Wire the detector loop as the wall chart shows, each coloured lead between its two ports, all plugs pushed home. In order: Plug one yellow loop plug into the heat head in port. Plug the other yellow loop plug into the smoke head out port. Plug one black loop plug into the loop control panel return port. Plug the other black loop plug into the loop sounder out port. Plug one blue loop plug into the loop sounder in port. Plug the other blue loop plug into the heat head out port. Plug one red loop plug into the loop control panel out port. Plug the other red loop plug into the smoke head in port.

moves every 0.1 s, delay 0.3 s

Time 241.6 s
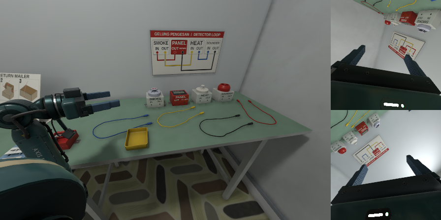C532 R576511279447510584420462454110e625576220 L454541338579509561438509578110e423608288 E524531

hold
R500498500 L500498500
R500493500e500493500 L500493500e500493500
R500486500e499486500 L500486500e501486499
R500480500e500480500 L500480500e500480500
R500476500e502475500 L500476500e497477503
R500475500e502475500 L500475500e497476503
R500477500e501477500 L500477500e499478502
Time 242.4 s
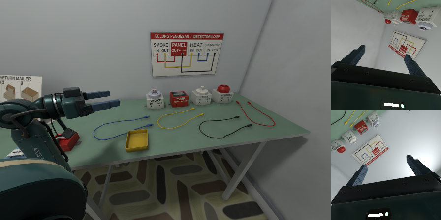C532 R576510279447510584420462454110e625577220 L454540338579509561438509578110e422609288 E524531

R500479500e500479500 L500479500e500479501
R500481500e500481500 L500481500e500481499
R500480500e500481500 L500480500e500480499
R500480500e500480500 L500480500e500480500
R500481500e500481500 L500481500e501481500
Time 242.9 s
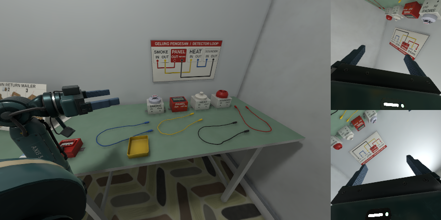C532 R576509279447511584420462454110e626575220 L454539338579509561438509578110e421608290 E524531

R500482500e499482500 L500482500e501481499
R500481500e499481500 L500481500e501481499
R500482500e499482500 L500482500e501481498
R500486500e497487500 L500486500e504484495
R500493500e497493500 L500492500e504491496
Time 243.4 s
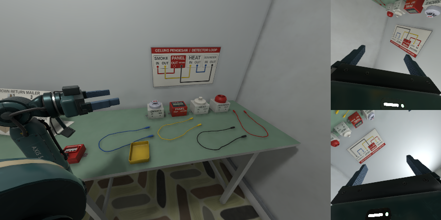C532 R576509279447511584420462454110e626575220 L454539338579509561438509578110e421608289 E524531

R500498500
hold
hold
hold
hold
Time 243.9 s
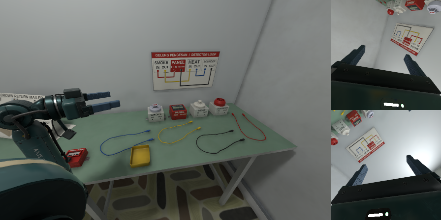C532 R576511279447510584420462454110e625576220 L454541338578509561438509578110e423608288 E524531

hold
L502498499500501499500
L505496497501503498500
L508493494502505497500e499500499
L510489491503507495500e496499498
L513486489503509494500e497499500
L515484486503511492500e499499500
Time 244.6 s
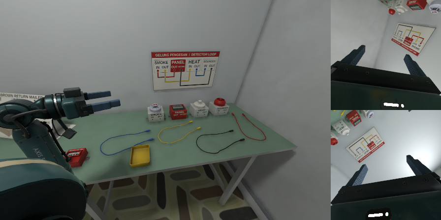C532 R576511279447510584420462454110e625576220 L456540338580508560440509579110e423608288 E524531

L516481482503514490500e499500500
L516478479502516488500e498500500
L515475476501517487500e498499500
L512474473501518485500e498499499
L509471471499520483500e498500499
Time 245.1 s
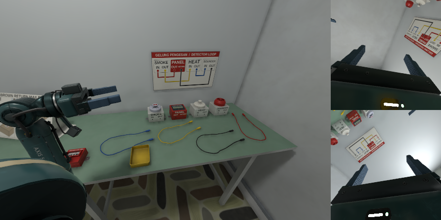C532 R576511279447510584420462454110e625576220 L463532331590494544457511590110e422608288 E524531

L505469470497522482500e497499500
L500467471495523480500e498499500
L494466474492524479500e498500499
L488465478489525478500e498499499
L482466484486526478500e498499499
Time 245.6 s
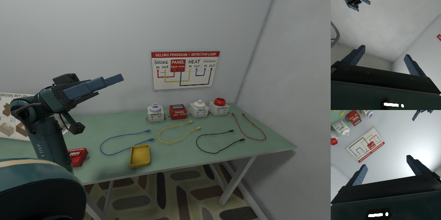C532 R576511279447510584420462454110e625576220 L469516316593466510496519598110e420607288 E524531

L477467492482527478500e497499499
L475470503478527479500e497499499
L475473514475527480500e498499499
L476478526472527481500e498499500
L480485536469527483500e497499499
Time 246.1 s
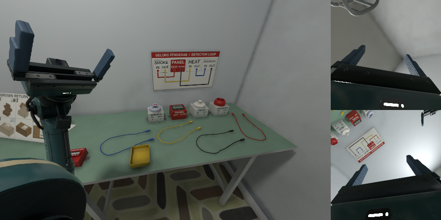C532 R576511279447510584420462454110e625576220 L463499306573433484546529584110e418606288 E524531

L487493546466528485500e496499499
L496502553464528488500e497498499
L507512558462528491500e496498499
L519524560459528494500
L532537559456527499500
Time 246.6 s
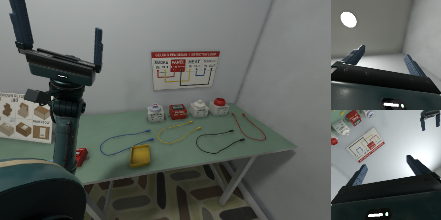C532 R576511279447510584420462454110e625576220 L450488322534406504591534522110e416605287 E524531

L543548552456526504500e492495500
L550557542457524508500e492494502
L552563528460520513500e490492503
L547567517463516517500e488490503
L538568507468513520500e487489503
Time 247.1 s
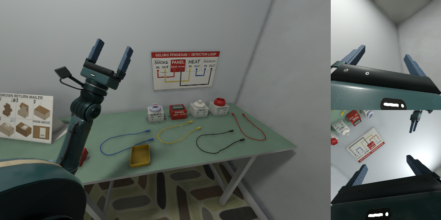C532 R576511279447510584420462454110e625576220 L460501351538423551589517458110e413603287 E524531

L529567500471510522500e487488504
L520566495474507524500e487487505
L511564491476505525500e487486505
L502559488479504524500e488486505
L495554486481503523500e489487504
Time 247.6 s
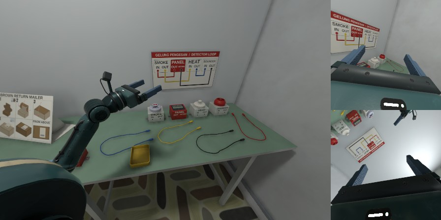C532 R576511279447511584420462454110e625576220 L486540362573490568567494426110e407599288 E524531

L489550486482502523500e490487504
L485543485484501521500e491487504
L483538484486500520500e491488504
L482533485487500519500e493489505
L481527486488500517500e494490504
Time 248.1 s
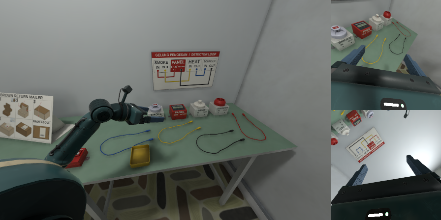C532 R576511279447510584420462454110e625576220 L487572355569548555565494424110e401592290 E524531

L481523486490500515500e494492501
L482519488492500513500e495493501
L484515489493500511500e496494501
L487511491494500509500e497495502
L490508494495500506500e498496502
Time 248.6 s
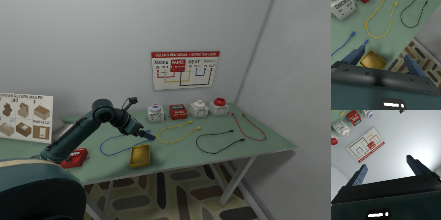C532 R576511279447510584420462454110e625576220 L476590347547579539566497425110e397586291 E524531

L493505496497499504500e499497501
L496502498499500503500e500498501
hold
L500500500500500500500
hold
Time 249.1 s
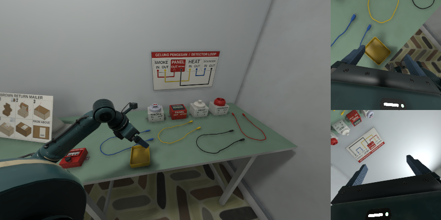C532 R576510279447511584420462454110e625576220 L470595342535589531567500426110e395584292 E524531

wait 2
R498499500500499500500
R495498499501497501500e500500499
R492497497502495502500e500501497
R489495496503493503500e500502497
R485492495504491504500e500501497
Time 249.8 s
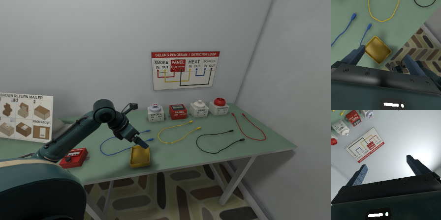C532 R575510279446510583420462453110e625576220 L470595342534589531567500426110e395584292 E524531

R482490493504489506500e500501496
R481488491505488508500e499502495
R481485490505487510500e500502494
R482482488505486513500e500502493
R485478487506485516500e499503493
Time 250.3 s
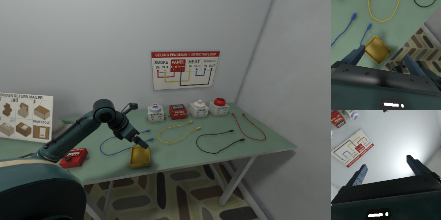C532 R567506276432500574433459438110e625576218 L470595342534589531567500426110e395584292 E524531

R490476487505485518500e499503492
R496473488504487521500e500502492
R503471492503489524500e500502491
R511471497501490527500e500502490
R520473503499493530500e499503490
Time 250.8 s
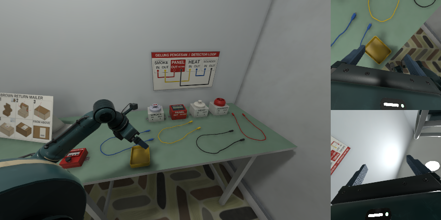C532 R560496270420475554461452421110e625577214 L470595342534589530567500426110e395584292 E524531

R529476510496496532500e499503490
R537483519493499533500e499501490
R544493528489502533500
R549505536484505533500
R551518541481507532500e500499488
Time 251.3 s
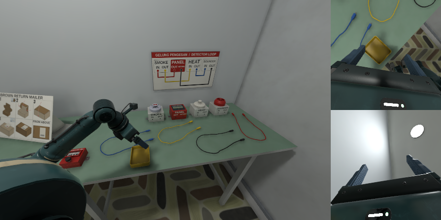C532 R570480271441433544507441420110e625577209 L470595342534589531567500426110e395584292 E524531

R550533544477509531500e499500490
R548550547472511529500e500499490
R542564543469511526500e500497490
R536576537466511523500e500497490
R528586529463510520500e500496490
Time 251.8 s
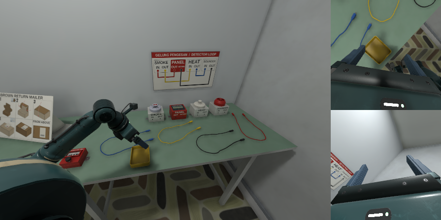C532 R597490293491434575538429441110e625578203 L470595342534589531567500426110e395584292 E524531

R520591518462509517500e500496491
R513593506462508516500e500496492
R508589495463506518500e500498494
R504580487468506523500e498503497
R501572482472508528500e497505499
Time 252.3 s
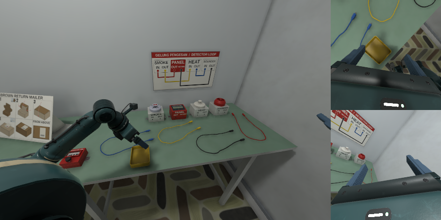C532 R612535309523498597560422485110e625577198 L470595342534589531567500426110e395584292 E524531

R497562478475510530500e497506501
R493554476477510528500e497507501
R490546475479509525500e496508501
R488538475481508521500e496507501
R488530477483507517500e497505501
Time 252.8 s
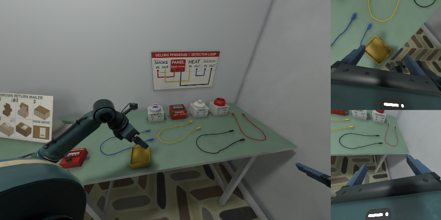C532 R613575300519560577590458510110e623579195 L470595342534589531567500426110e395584292 E524531

R489523480485506514500e498504501
R491517483488504511500e498504501
R493511487492503508500e499503500
R496507492495502505500e499502500
R498503496
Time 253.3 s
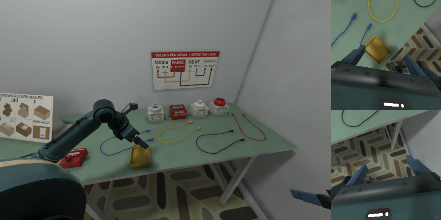C532 R607593287503586551600494505110e621583196 L470595342534589531567500426110e395584292 E524531

R500501499499500500500
R500500500
hold
hold
E491501
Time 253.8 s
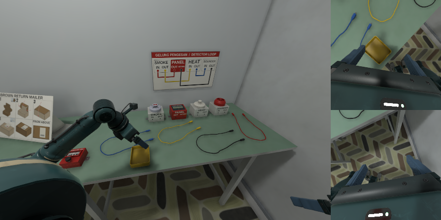C532 R605595284499589545600500503110e621583195 L470595342534589531567500426110e395584292 E524531

E468505
E438510
E418514
E419513
E443509
hold
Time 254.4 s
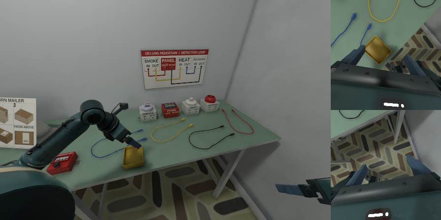C532 R600595292495589545599500511110e623583205 L461595339532589533572500431110e391584284 E519532

hold
hold
hold
hold
hold
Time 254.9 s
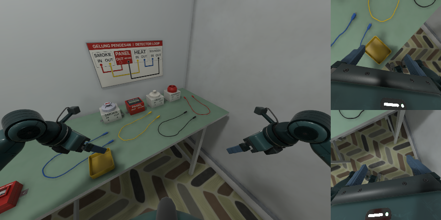C535 R574594321481589541591500542110e624582246 L427594321519589541591500458110e378582245 E500535

hold
B504499505
B512498517
B522497531
B531496543
B539496553
B546495563
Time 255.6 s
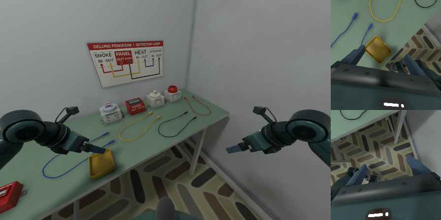C535 R574594322481589541590500543110e623582247 L427594321519589542591500458110e378582245 E500535

B549495568
B552495572
B553495574
B551495572
B548496567
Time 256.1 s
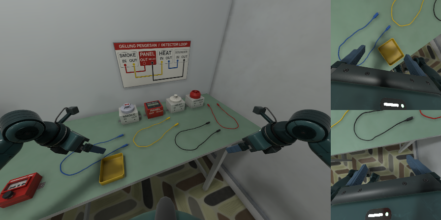C535 R574594321481589541590500543110e623582246 L426594320519589542591500458110e378582245 E500535

B543496559
B536496550
B527496539
B518497526
B508499512
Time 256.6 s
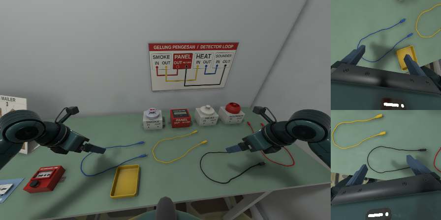C535 R574594321481589541590500543110e623582246 L427594320519589541591500458110e378582244 E500535

hold
hold
hold
hold
hold
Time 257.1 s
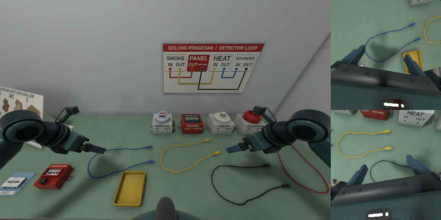C535 R574594321481589541590500543110e624582246 L427594320519589541591500458110e378582245 E500535

hold
R497506506500505500460
R495512512500511500460
R495514514500520500460
R496514513499528500460
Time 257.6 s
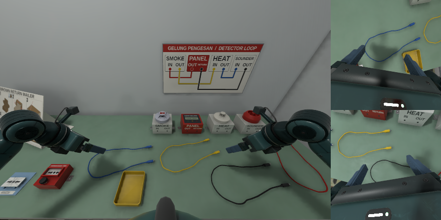C535 R574594321481589541590500543110e623582246 L427594320519589542591500458110e378582245 E500535

R496514512499531500460
R496514512500534500460e479515524
R496514512500534500460e485504526
R496514511499534501466e490495528
R496514510499534501500e489493528
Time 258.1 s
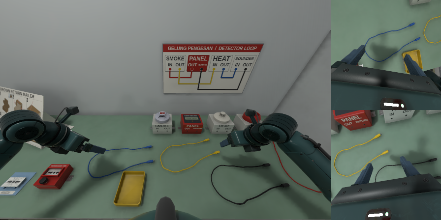C535 R571601328499590544600500503073e616589256 L427594320519589542591500458110e378582245 E500535

R496514510500534500500e487493528
R496515509500534501500e485494527
R495516508500534501500e486492526
R495516508500533501500e489487526
R496517507500529501500e492485522
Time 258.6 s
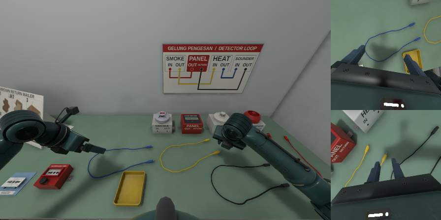C535 R569610335526590535580499441029e608588271 L427594320519589542591500458110e378582245 E500535

R496519505500520501500e494490514
R498519503500511501500e497495507
R499511501e499498502
R499504501
R499500500501500500500
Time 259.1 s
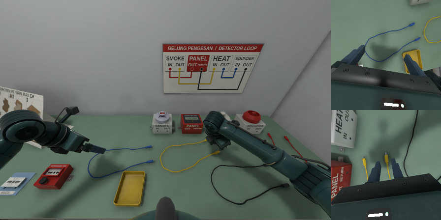C535 R567619338540590515537499407030e602582283 L427594320519589541591500458110e378582245 E500535

R500500500
R500500500500500500500
hold
R500500500
hold
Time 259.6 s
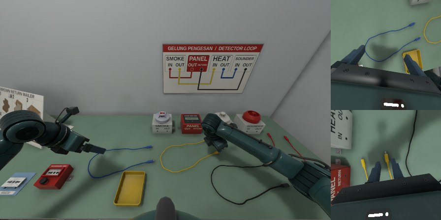C535 R566622339540591514533500406030e602582284 L427594320519589541591500458110e378582245 E500535

hold
R504508501
R507516502
R507521502
R505521501
R503517500
R501512500
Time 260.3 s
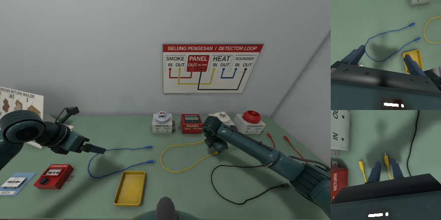C535 R568626339540591514533500406030e602583282 L427594320519589542591500458110e378582245 E500535

R500507500
hold
R500500500
R500500500500500500470
hold
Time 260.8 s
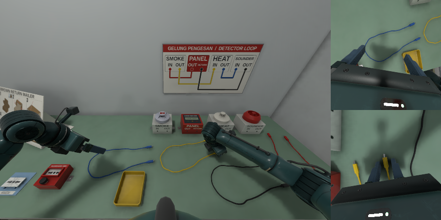C535 R569634340540591514533500406030e602585281 L427594320519589541591500458110e378582245 E500535

hold
hold
hold
hold
hold
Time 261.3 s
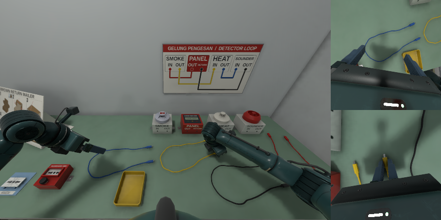C535 R569634340540591514533500406012e602585281 L427594320519589541591500458110e378582245 E500535

hold
R500489501500497500500
R501480503500493500500
R503478507500483500500
R505481511500473500500e519482496
R507485515500468500500e522480493
R509490518500466500500
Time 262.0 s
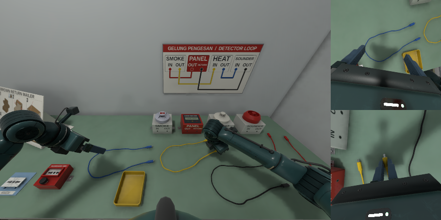C535 R569630340539591516538500408012e603584281 L427594320519589541591500458110e378582245 E500535

R509494519500465500500
R510498519500465500500
R510501519500466500500
R509503520500466500500
R507506520500471500500
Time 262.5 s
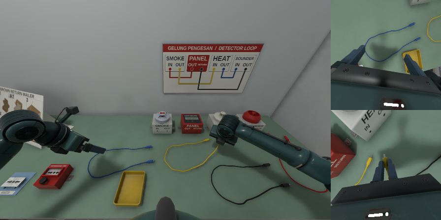C535 R574622350521591537587500451012e614574276 L427594320519589542591500458110e378582245 E500535

R506510519500479499500
R504513516500488499500
R502513513
R501509507
hold
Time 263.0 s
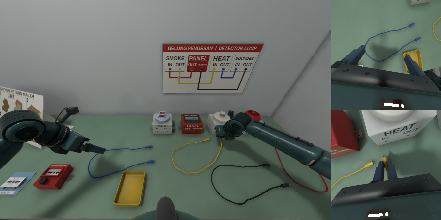C535 R578626360500591542600500500012e618571274 L427594320519589542591500458110e378582245 E500535

hold
hold
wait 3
R505499506
R510499511
R508499511
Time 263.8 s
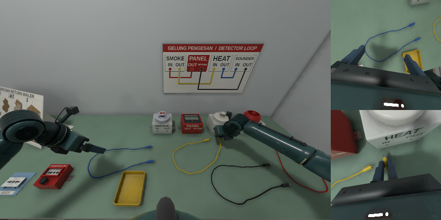C535 R578629363500591542600500502012e616572275 L427594320519589541591500458110e378582245 E500535

R503499509
R500499509
R500500509
R500500509
R500500510
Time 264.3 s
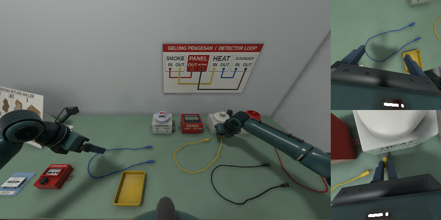C535 R581628367500591542600500501012e615572277 L427594320519589541591500458110e378582245 E500535

R500500512
R500500514e495498507
R500500511e497497505
hold
hold
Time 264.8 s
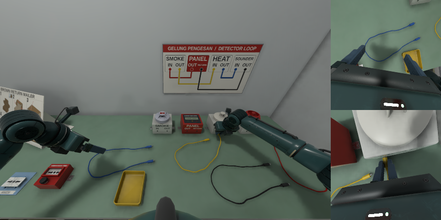C535 R581628371500591541600500502012e612572281 L427594321519589542591500458110e378582245 E500535

R500500505
R500500500
R499500499
hold
hold
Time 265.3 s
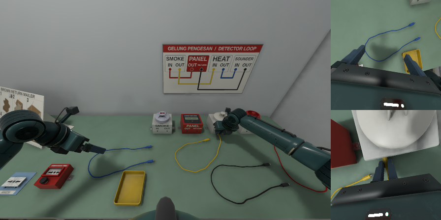C535 R581629371500592540600500501012e612571281 L427594321519589542591500458110e378582245 E500535

hold
R499499499500500500518
hold
hold
hold
R501501500
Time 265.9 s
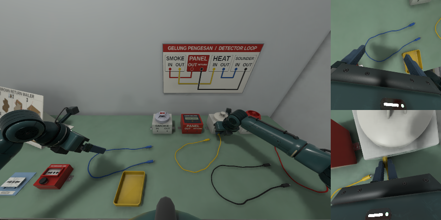C535 R581629371500591542600500501012e613571280 L427594320519589541591500458110e378582245 E500535

hold
R500494497500501500500
R498484492500504500500
R494477489501513501500
R486477487501525501500
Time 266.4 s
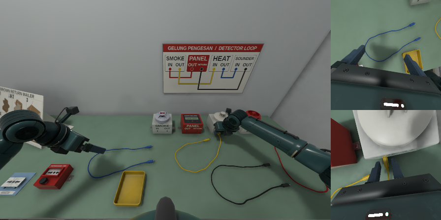C535 R581629370500591542600500501030e613571280 L427594320519589542591500458110e378582245 E500535

R478482487500534500500
R472489488500537500500
R469494489500537500500
R469499490500537500500e464509526
R474506492500530500500e468508520
